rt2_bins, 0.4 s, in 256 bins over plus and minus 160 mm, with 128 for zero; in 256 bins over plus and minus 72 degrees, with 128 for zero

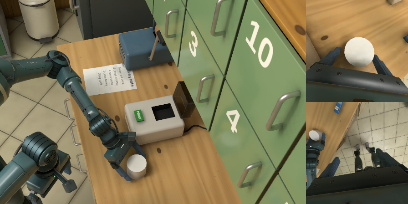R 412 60 1198, 0 0 -100, 0 -100 0, 110. L 497 354 909, 64 -1 -77, 0 -100 1, 98. Camera 813 -246 2199, -24 55 -80, 89 45 4

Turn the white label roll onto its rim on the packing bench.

0 128 128 128 128 128 128 0 128 128 128 128 128 128 56
